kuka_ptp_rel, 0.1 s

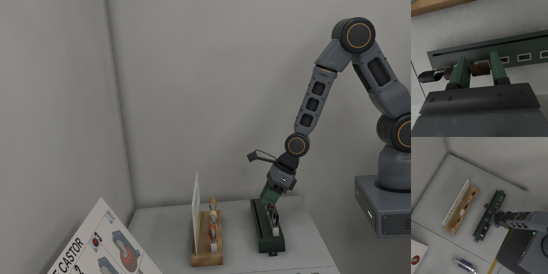R joints -9 19 137 20 -8 164, 461 55 104, 52 4 -85, 8 -100 1, 39. Torso joints 559. Camera 451 1373 602, 13 -97 -22, -99 -11 -10

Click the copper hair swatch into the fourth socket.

PTP_REL {A1 0.09, A2 -1.57, A3 0.18, A4 -0.74, A5 0.59, A6 0.47}
